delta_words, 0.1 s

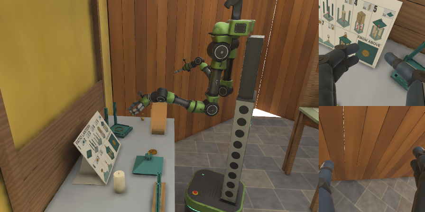R 221 477 2146, -37 37 85, 80 -33 50, 126, tips 0 -75 146, 12 74 147, -12 74 147. L -177 600 1396, -80 53 -28, -34 -1 94, 42, tips 0 30 146, 12 -29 146, -12 -29 147. Base. Camera 875, 1 37 93, 100 -2 0

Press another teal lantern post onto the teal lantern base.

R right 0i500500500m500500500 L right 28 near 72 ccw 10 close 1t500500500i500500500m500500500 B500500500
